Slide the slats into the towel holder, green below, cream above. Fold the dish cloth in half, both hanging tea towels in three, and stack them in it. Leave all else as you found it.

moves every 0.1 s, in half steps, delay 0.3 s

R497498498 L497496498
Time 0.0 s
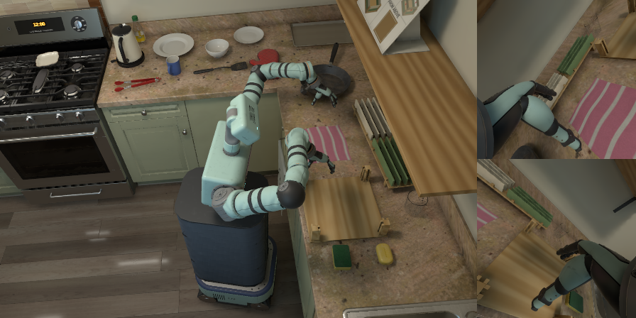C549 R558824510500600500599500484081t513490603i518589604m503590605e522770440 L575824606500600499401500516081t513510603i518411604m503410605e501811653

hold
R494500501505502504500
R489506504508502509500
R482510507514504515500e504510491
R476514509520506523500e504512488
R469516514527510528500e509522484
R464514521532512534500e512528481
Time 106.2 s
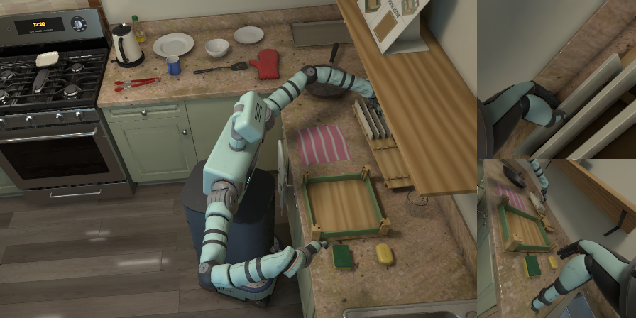C549 R541821413517598514576478562081t513490603i518589604m503590605e453817396 L652858621500600500401500487001t513466604i518452605m508452605e557797629

L496458499
L493454500
L490450497
L487446488
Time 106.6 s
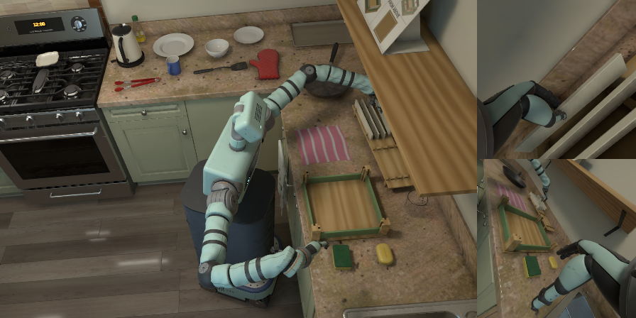C549 R541821413517598514576478562081t513490603i518589604m503590605e453817396 L652852621500600500401500487001t513466604i518453605m508452605e557796629

L484446475501502498500t507464475m496516491
L481464456
L479482439
L479492432e501482488
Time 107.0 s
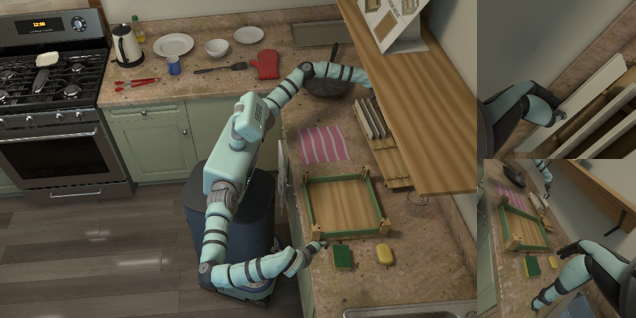C549 R541821413517598514576478562081t513490603i518589604m503590605e453817396 L650841619500600500401500488001t513466604i518453605m508452605e554793630

L480496430500502500500t507464476m499514492e505482484
L480496430e509486482
L480496430498500499500e509488482
L480496430m496516490
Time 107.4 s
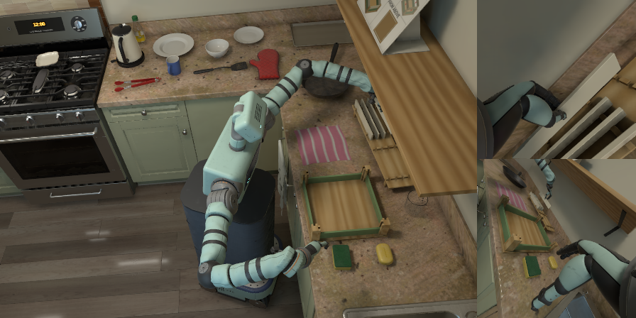C549 R541821413517598514576478562081t513490603i518589604m503590605e453817396 L646838605501600501401501489001t513466604i517453605m505452605e553789630

L479496432501502498500
L479498432
L480498430498502499500m499514493
L480496430
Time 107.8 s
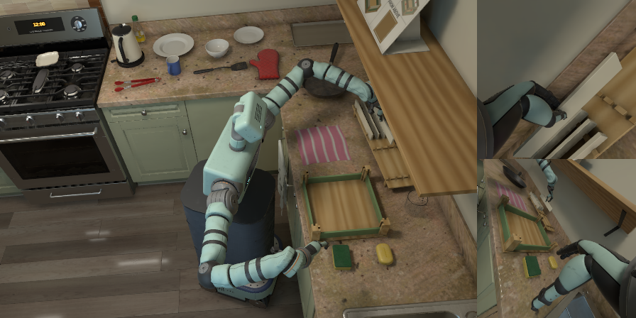C549 R541821413517598514576478562081t513490603i518589604m503590605e453817396 L642838589502600500401502489001t514466604i518453605m506452604e554786626

L481496433
L479496432500502500500e516482459
L480496430e515482456
L480496430498502499500e516484455
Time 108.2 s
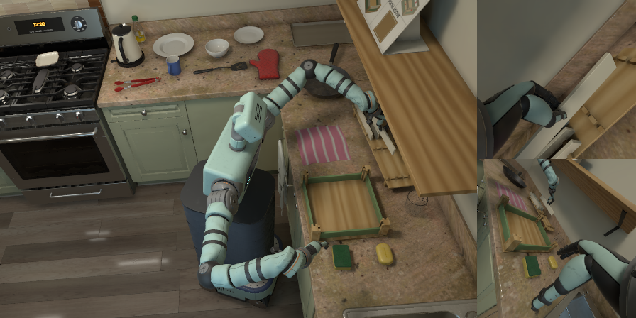C549 R541821413517598514576478562081t513490603i518589604m503590605e453817396 L638838573503600501401503490001t514466604i517452605m504453605e557783621

L481498433
L481498433500502497500
L479498432
L479496432
